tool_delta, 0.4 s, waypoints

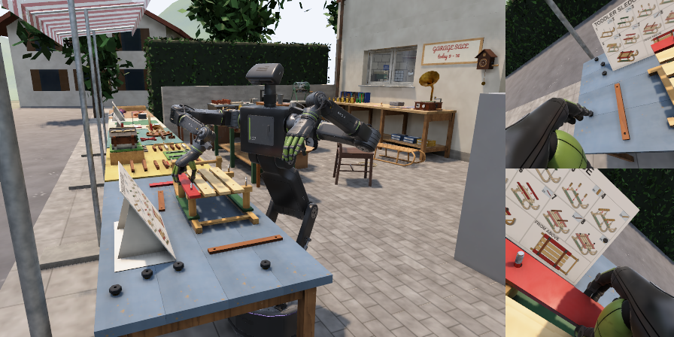R -300 442 1476, -2 100 0, -93 -1 -36, 39, tips 14 20 124, 23 74 125, 7 74 125, -10 43 56, -22 42 51. L 157 281 1271, 0 100 0, 69 0 72, 96, tips 15 12 123, 21 -106 124, 4 -106 125, -13 -107 122, -28 -104 102. Base. Camera 592, 0 25 97, 100 0 0

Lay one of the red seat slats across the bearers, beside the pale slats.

R499500502500500500488t500499500i500501500m500501500r500500500l500500500 L500500500 B500500500
